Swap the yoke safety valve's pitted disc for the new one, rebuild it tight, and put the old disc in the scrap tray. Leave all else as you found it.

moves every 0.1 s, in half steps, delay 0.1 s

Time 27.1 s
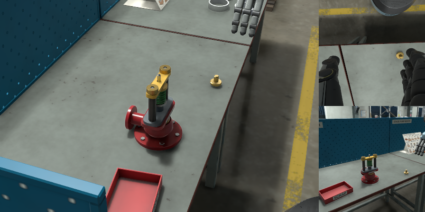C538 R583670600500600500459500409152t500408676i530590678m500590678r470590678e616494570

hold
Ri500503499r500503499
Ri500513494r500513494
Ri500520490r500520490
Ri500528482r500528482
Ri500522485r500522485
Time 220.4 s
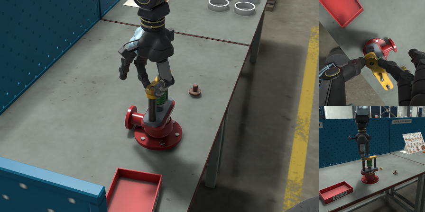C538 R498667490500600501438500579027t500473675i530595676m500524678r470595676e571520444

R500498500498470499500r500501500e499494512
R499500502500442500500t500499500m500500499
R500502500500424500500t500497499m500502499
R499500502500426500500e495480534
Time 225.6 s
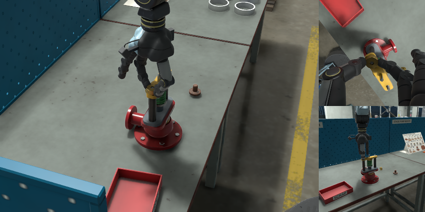C538 R498667490500600500437500578024t500475675i530599675m500523677r470595676e571520444

Ri500496501
hold
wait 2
Rt500518493m500474489
Rt500503499m500495499
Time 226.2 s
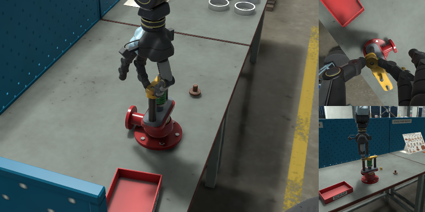C538 R498667490500600500436500577024t500475675i530595676m500523677r470595676e571520444

Rt500499500m500500501
Rm500501500
Rt500499500
R502496501m500500499
R502478501t500496500m500503500
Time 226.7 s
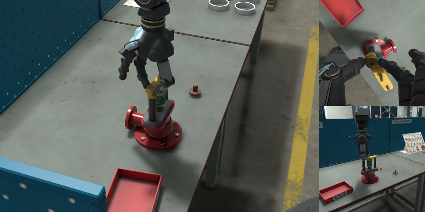C538 R498667490500600500437500578030t500473675i530595676m500525678r470595676e571520444

R501458506t500494500i500513494m500506500r500514493
R499444522500496500500t500494500i500520489r500517491
R500446544500490500500t500498500i500517490m500502500r500517490
R499464576500484500500t500498500i500516489m500502500r500516489e492480544
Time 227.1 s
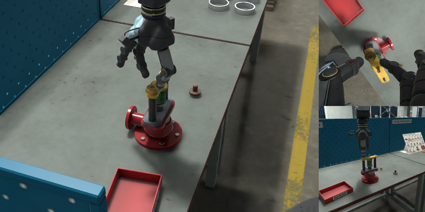C538 R498657494499600500435499576040t500467676i530611667m500531678r470609669e574513447

R500486602501480498500i500512491r500514490e478494561
R497508612501478498500i500510493r500511492e467506572
R495520611500478500500r500506495e463512580
R499532609498478499500i500502498e462522579
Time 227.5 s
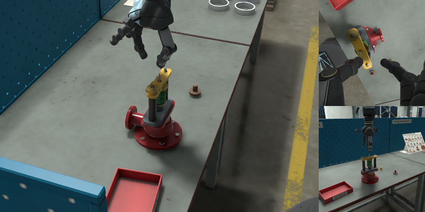C538 R498658515500600500424500565042t500466676i530624658m500532678r470624658e568514461

R500540604500480500500i500501499e463528577
R499552599500480500500i500503497e463536577
R497560595500482500500e464542575
R497568588502482501500r500502498e465550574
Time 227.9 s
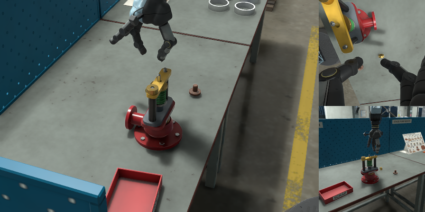C538 R497668536501600500415501553042t500466676i530622659m500532678r470623658e560521477

R498576580500484503500e468554571
R500586567499486502500
R499592559502488501500
R500602544502492501500
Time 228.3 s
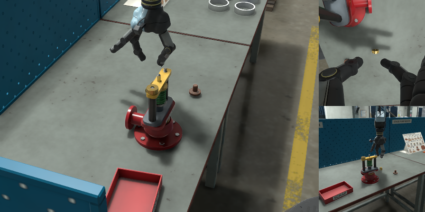C538 R497685550501600500410501544042t500466676i530622659m500532678r470623659e554534491

R499600532502494501500e476576539
R500584517e481566526
R500562507e488546516
R500532500e494522508
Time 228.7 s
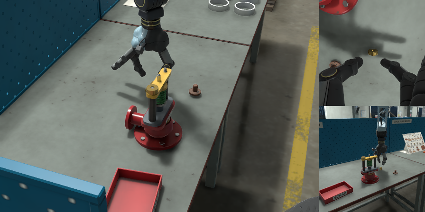C538 R497702555501600500409501541042t500466676i530622659m500532678r470623659e550548497

Re498506506
R503500500
hold
R500502500
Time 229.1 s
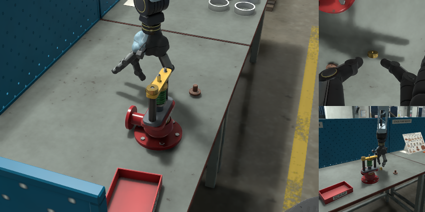C538 R497704555500600500409500542042t500466676i530622659m500532678r470623659e550548498

R496514499499498502500
R494528498499496502500
R496540499500496500500e493534502
R497542498e492538504
